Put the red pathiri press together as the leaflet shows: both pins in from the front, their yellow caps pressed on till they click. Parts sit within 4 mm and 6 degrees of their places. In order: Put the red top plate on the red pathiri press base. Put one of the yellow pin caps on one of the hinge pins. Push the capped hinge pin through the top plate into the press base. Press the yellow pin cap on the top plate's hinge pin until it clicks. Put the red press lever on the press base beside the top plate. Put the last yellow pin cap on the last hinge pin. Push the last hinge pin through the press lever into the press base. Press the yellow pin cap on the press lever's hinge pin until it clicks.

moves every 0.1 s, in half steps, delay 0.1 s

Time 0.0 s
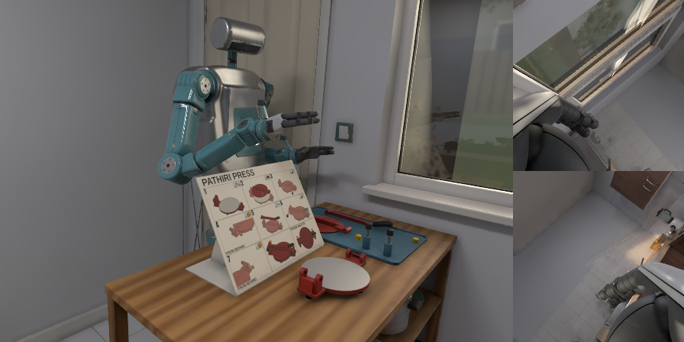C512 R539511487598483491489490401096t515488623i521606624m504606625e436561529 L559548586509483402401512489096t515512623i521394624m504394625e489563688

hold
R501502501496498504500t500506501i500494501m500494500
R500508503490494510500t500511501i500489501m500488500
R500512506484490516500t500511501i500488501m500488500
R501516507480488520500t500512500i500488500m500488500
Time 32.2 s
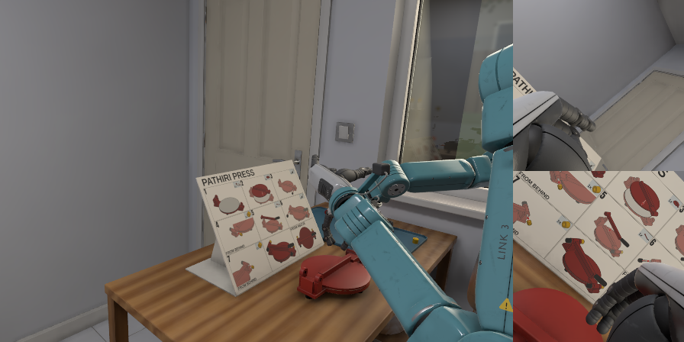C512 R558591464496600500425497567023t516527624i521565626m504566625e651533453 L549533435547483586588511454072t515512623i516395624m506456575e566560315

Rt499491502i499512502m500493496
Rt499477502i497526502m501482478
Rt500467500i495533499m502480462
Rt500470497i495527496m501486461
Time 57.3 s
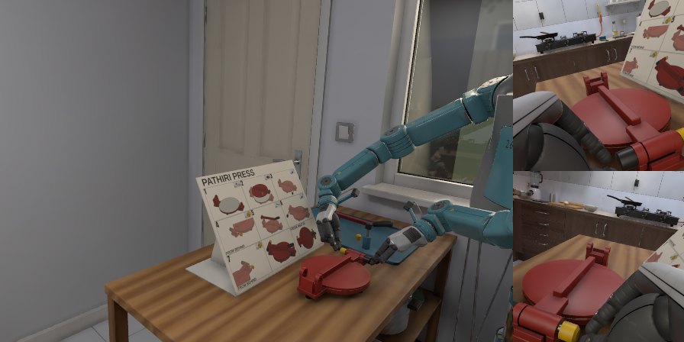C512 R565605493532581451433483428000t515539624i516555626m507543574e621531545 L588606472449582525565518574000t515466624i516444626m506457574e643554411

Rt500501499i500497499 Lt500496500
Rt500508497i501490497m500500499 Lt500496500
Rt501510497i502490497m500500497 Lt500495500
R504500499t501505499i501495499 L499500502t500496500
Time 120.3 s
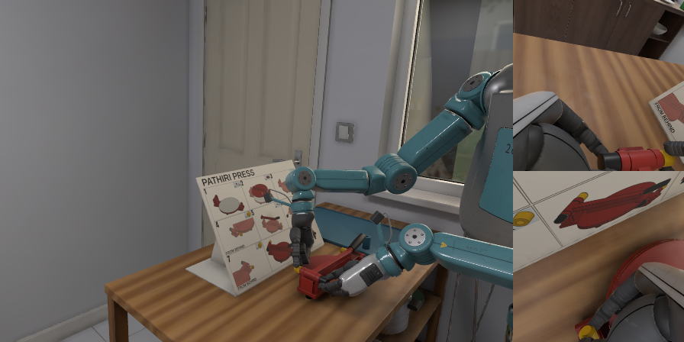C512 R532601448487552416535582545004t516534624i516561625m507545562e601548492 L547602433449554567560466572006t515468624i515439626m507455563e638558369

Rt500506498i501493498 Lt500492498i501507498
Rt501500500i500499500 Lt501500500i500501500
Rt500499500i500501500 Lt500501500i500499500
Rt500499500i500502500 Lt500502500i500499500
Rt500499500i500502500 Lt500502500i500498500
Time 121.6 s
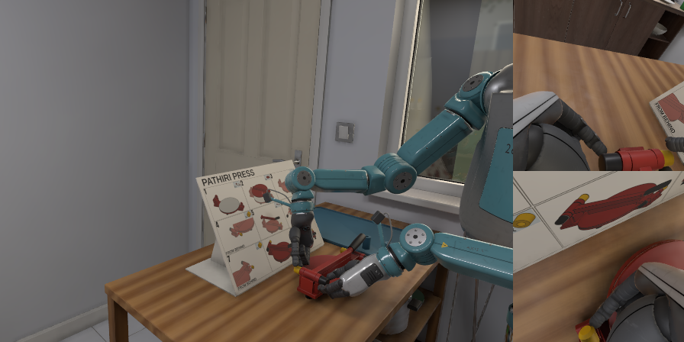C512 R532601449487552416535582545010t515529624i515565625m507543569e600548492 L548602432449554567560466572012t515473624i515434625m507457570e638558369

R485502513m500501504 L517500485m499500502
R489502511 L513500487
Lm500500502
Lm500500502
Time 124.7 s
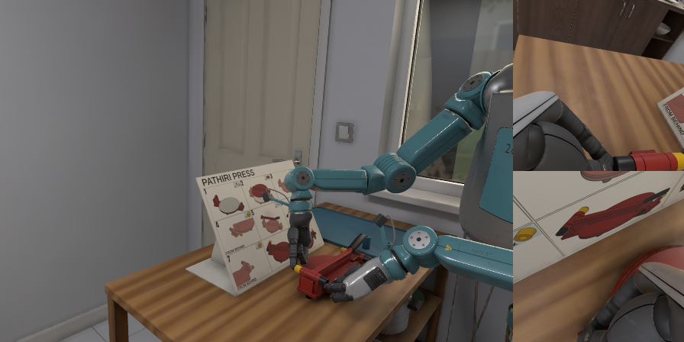C512 R530601450485553417536582546000t518540625i517550625m507544566e600548493 L548603430449555566559466573000t511458624i517451625m506456567e639558366

R507502487m500501498 L497492514t506482493i503515493
R503502492m500501498 L501494510t506480492i503517492m500499498
R499500494 L503494506
R498500498 L504496502
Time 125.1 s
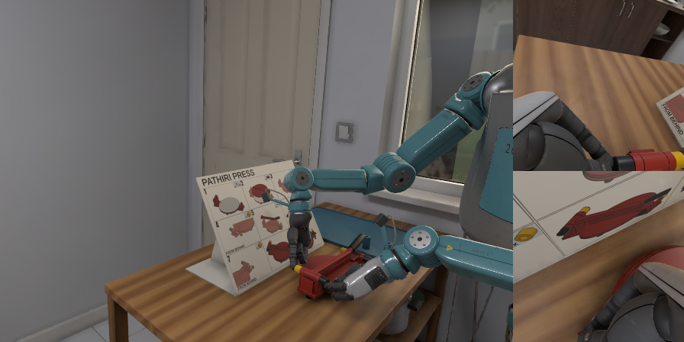C512 R530601450486553416536582545000t518540625i517550625m507544563e600547492 L549602430449554567559466573000t510457624i517450625m506456564e639558366

R496500500 L506496499
R494500504 L506498497
R493500507i503481492 L508500495
R495500506 L506500496t506486495i502515494
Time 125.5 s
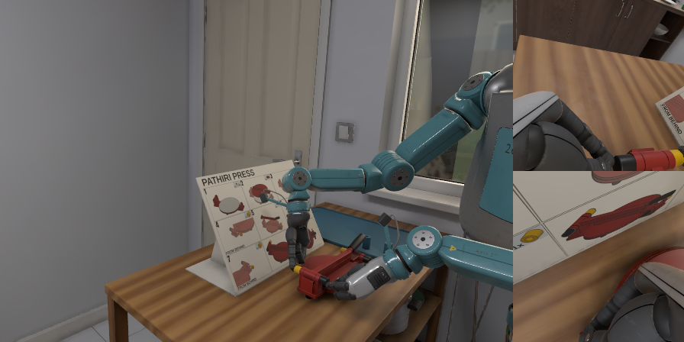C512 R529601450487552416536582545000t517541624i517549625m507545563e598546492 L550602430449554567560466572000t511456623i518450625m506455563e640559365

Lt506485494i502516493
Rt499505499i500497499m500500502 Lt505493497i501508497m500499498
Rt499508498i499495498m500499504 Lt505499499i501501499m500499500
Rt500513496i501489496m500499504 Lt504497499m500501503
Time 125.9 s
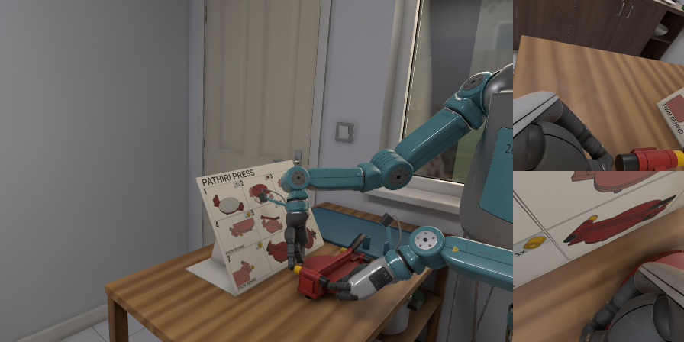C512 R529601451487552416536582545000t516540625i518550625m507545563e598545492 L551602429449554567560466572000t510457624i517450625m506455563e641559364

Rt501521491i503480491m500500501 Lm500501504
Rt501512495i503487495m500500497 Lt503496499m500501504
Rt500503499i500497499 Lt503497499
Rt500502499i500497499m500501498
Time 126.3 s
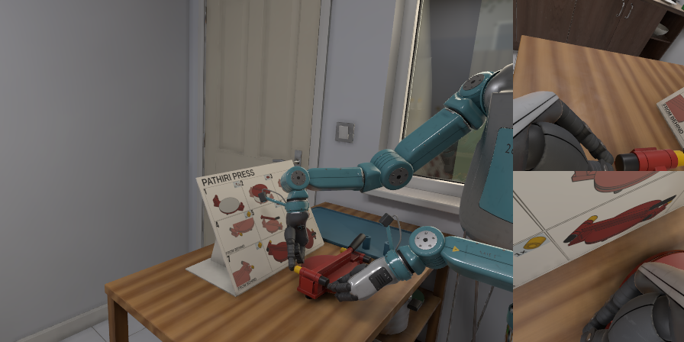C512 R529601451487552416536582545000t515542624i518551626m507544565e598545492 L551602429449554567560466572000t512458624i517448625m506456566e641559364

Rt499500499i499499500m500500501
Rt499493500i499508501m500500506 Lm500500501
Rt499486499i498517501m500499509 Li501502500
Rt500486500i498517500m499500509
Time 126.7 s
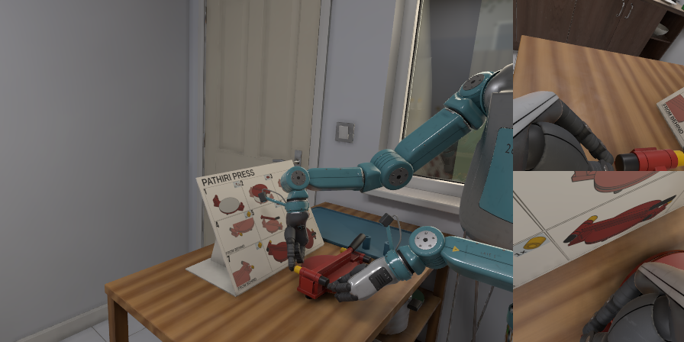C512 R529601451487552416536582545000t515539624i518552626m507544566e598545492 L551602429449554567560466572000t512458624i517448625m506456567e641559364

Rt500491500i498511499
Rm500500502
Ri499501499
hold
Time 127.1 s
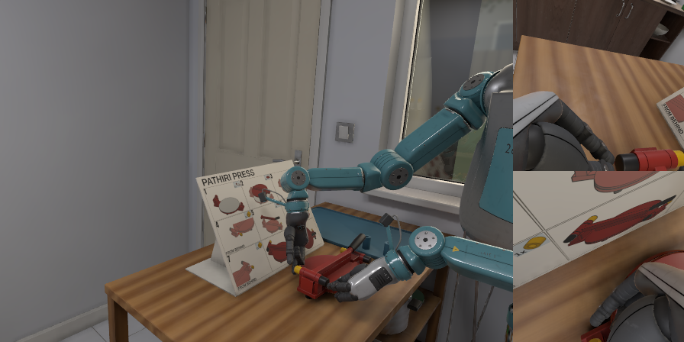C512 R529601451487552416536582545015t515526624i515568626m506544574e598545492 L551602429449554567560466572000t513458624i518448626m506456568e641559364

R506500496 Lt502498499
R513500489t501501500
R517500487t500501500
R515500487
R509500491 Lt502497499
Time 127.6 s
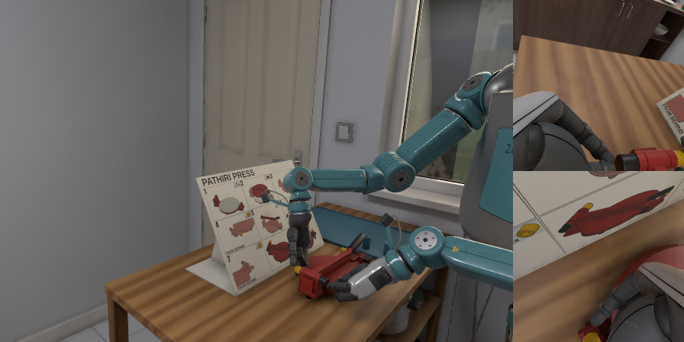C512 R531601449486552416536582545015t515526624i515568625m506544574e600547492 L551602429449554567560466572000t513459623i518448626m506456568e641559364

hold
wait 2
Rt500504500i500497500
hold
Rt500504500i500497500
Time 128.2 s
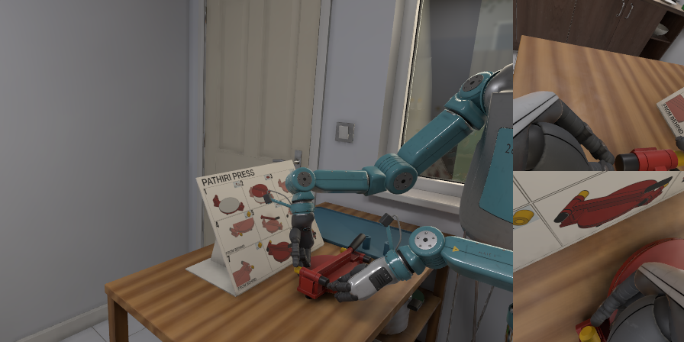C512 R532601448487552416536582545014t515527624i515567625m506544574e601548492 L551602429449554567560466572000t513458623i518448626m506456568e641559364

Rt500504500i500496500
hold
Rt500504500i500496500
Rt500499500i500496500
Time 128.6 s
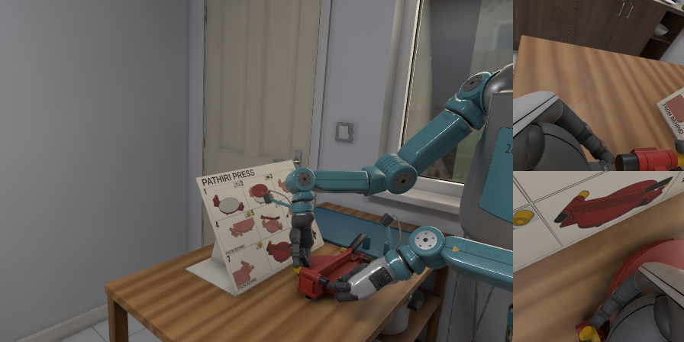C512 R532601448487552416536582545007t515532624i515563625m507543574e601548492 L551602429449554567560466572000t513458623i518448626m506456568e641559364

Rt500502499i500498499
Rt501506498i501495498m500500498
Rt501511497i501492497m500500497
R498500500i501491497m500500497
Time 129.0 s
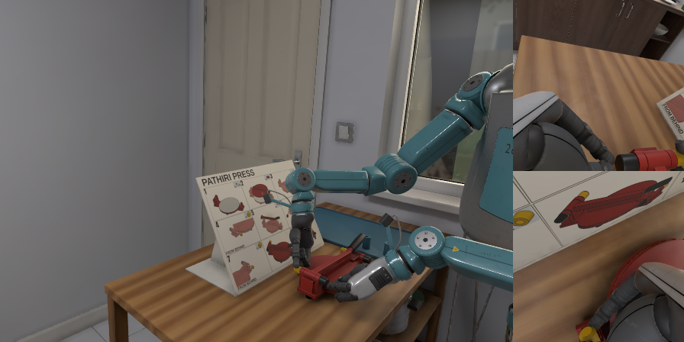C512 R532601448487552416536582545006t515532624i515561625m507544574e601548492 L551602429449554567560466572000t513458623i518448626m506456568e641559364

R496500502m500500497
R496500504m500500497
R496500504m500500497
R496500504m500500497
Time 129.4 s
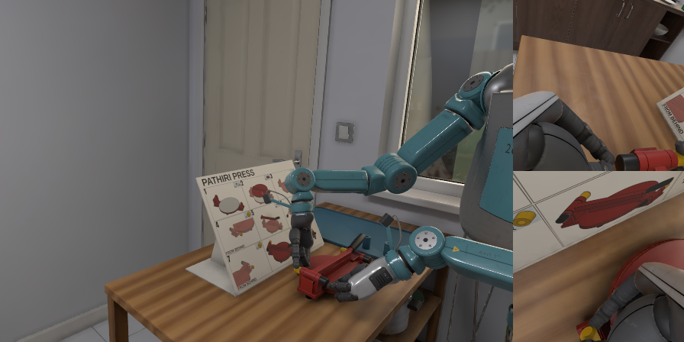C512 R532601448487552416536582545004t514533624i515561625m507544570e600548492 L551602429449554567560466572000t513458623i518448626m506456568e641559364

R496500504
Rt502509497m500500497
hold
Rt502508498i501492498m500500498 Li501501499
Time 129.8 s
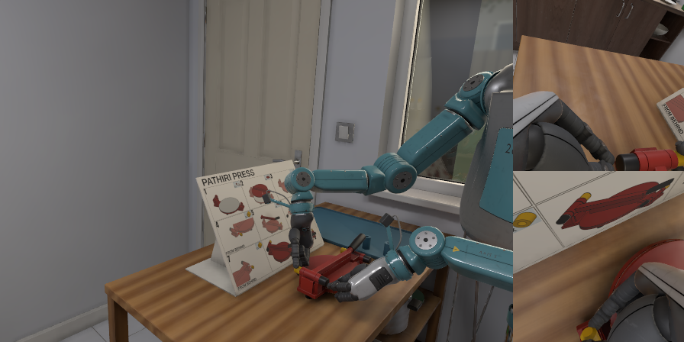C512 R532601448487552416536582545004t514533624i515561625m507544566e600547492 L551602429449554567560466572000t513458623i518448626m506456568e641559364

Rt501504499i501496499m499500500 Lt502500500i501500500m500500501
Rt500499500i500500499m500500502 Lt502505500i500495501m500500503
Rt500499500i500501500 Lt501510500i499490501m500500505
Rt500498500i500502500 Lt501509500i499490500m500500505
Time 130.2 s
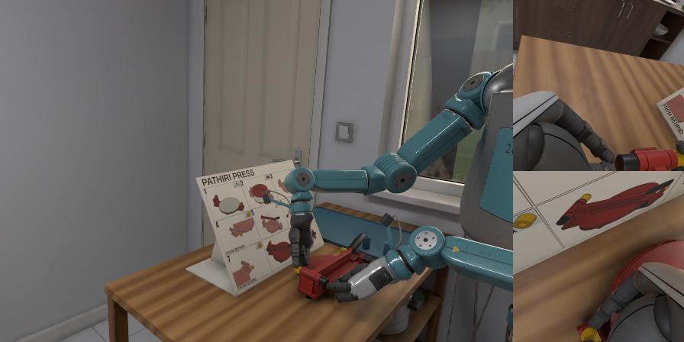C512 R531601448487552416536582545006t514532624i515562625m507544566e600547492 L551602429449554567560466572000t514461623i519446626m506456570e641559364

Rt500498500i500502500 Lt500506501i498494500
Rt500497500i500502500
Rt501497500m500500502 Lt500500501i498500500
R500500500i500502500m500499503 Lt501499500
R495498506t501498500m499500505 L505492494
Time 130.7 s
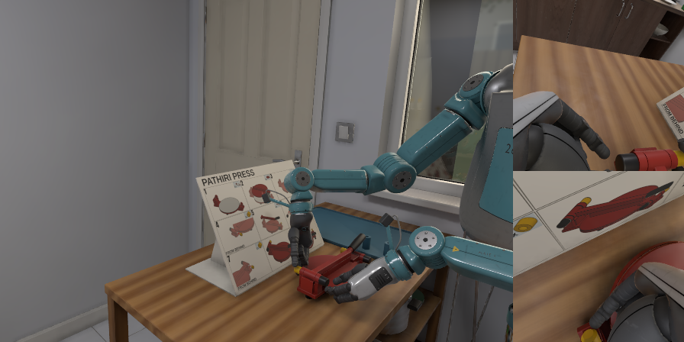C512 R531601449487552416536582545011t514529624i515565625m507544567e600547492 L551602429449554567560466572007t514469624i517438626m506456574e641559364

R485496515m499500505 L513482487
R484484525m500500502 L520468480
R490468529m500500502 L524456476
R497454534 L534446473e516500454
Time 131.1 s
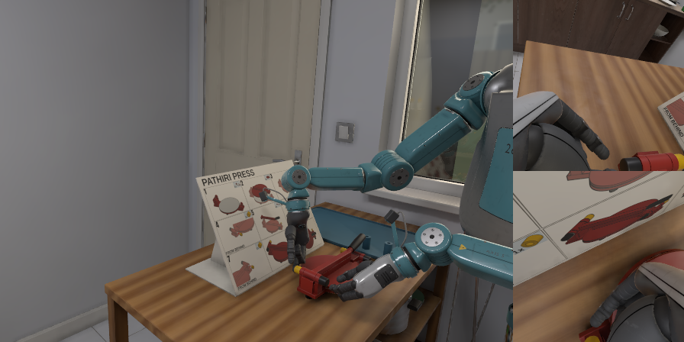C512 R529600452487552416536582545013t515527624i516567625m506543573e598546493 L553598427449554567560466572005t515468624i516438626m506456574e643560361

R501446540 L546440472t500499500e520500450
R504440548 L554442471e526500454
R503434556 L556446473e529500459
R502436566 L548454478e525498468
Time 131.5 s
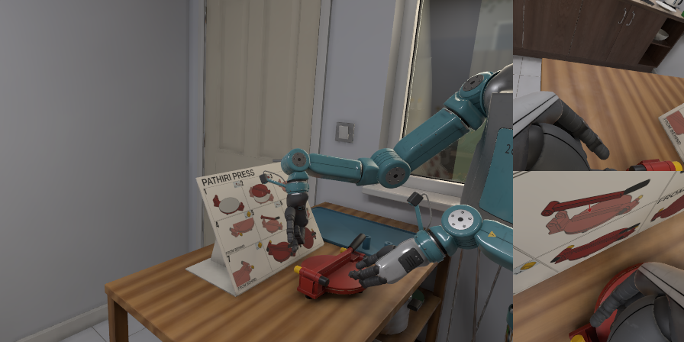C512 R529589460486552416536582545013t515527624i516567625m506543574e599545499 L562586421449554567560466573005t515467624i516438626m506456574e648560351

R502444574e498480552 L539464483e520498476
R500462574e499476562 L523478490e511500485
R500484568e501474564 L510492497
R501498558e504478550
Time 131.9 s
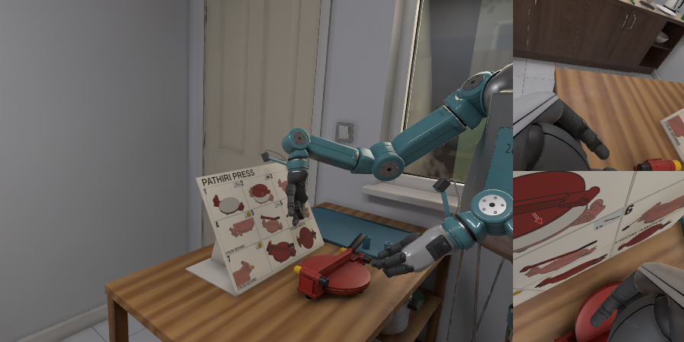C512 R529577475486552416536582545013t515527624i516567625m506543574e599542510 L571578417449554567560466572004t515467624i516438626m506456574e652560346

R500502548
R503504530 L500500500
R501502512
hold
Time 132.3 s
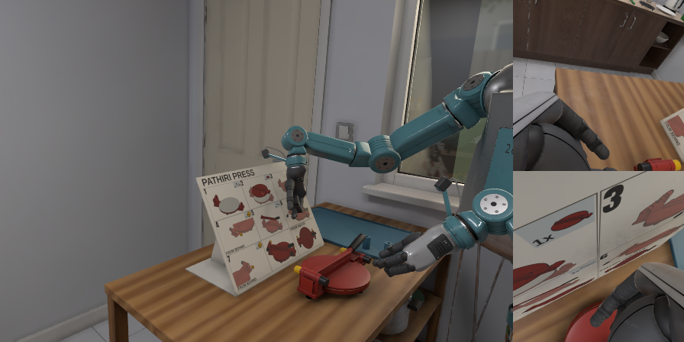C512 R529577485487552416536582545013t515527624i516567625m506543574e599538517 L571578417449554567560466572004t515467624i516438626m506456574e652560345

hold
hold
hold
hold
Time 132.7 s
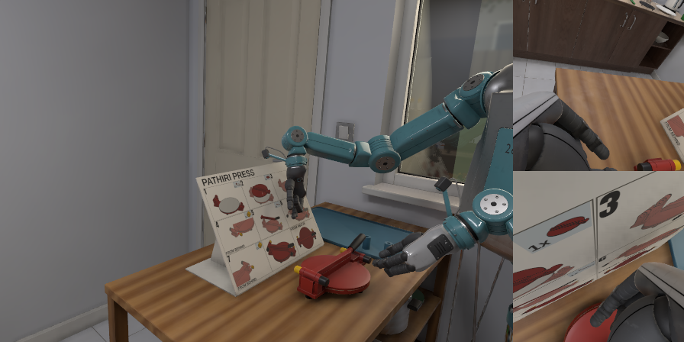C512 R529577486487552416536582545013t515527624i516567625m506543574e599538518 L571578417449554567560466572004t515467624i516438626m506456574e652560345

hold
hold
hold
hold
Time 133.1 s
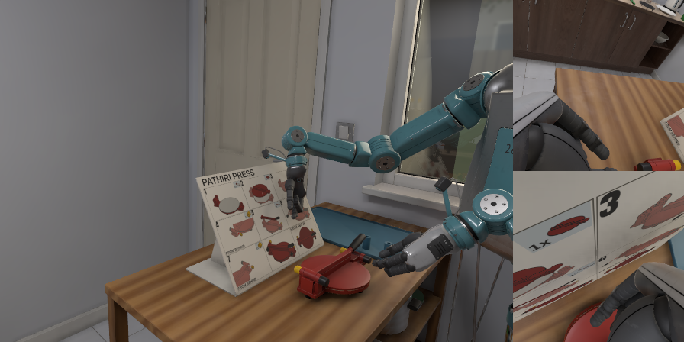C512 R529577485487552416536582545013t515527624i516567625m506543574e599538518 L571578417449554567560466572004t515467624i516438626m506456574e652560345

done
